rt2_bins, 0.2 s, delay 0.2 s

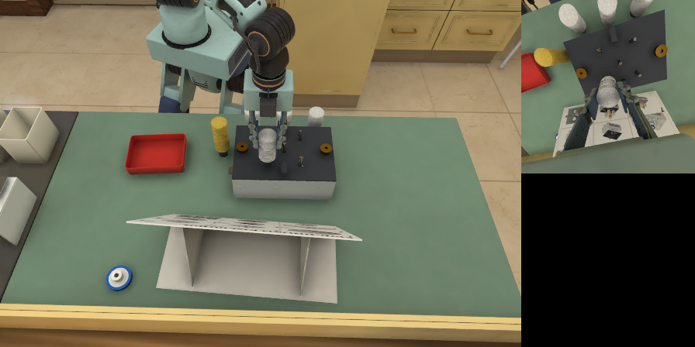R 335 388 196, 0 0 -100, -36 93 0, 39. Camera 838 583 858, -51 -22 -83, -39 92 0

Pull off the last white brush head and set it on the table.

0 128 128 145 128 128 128 204
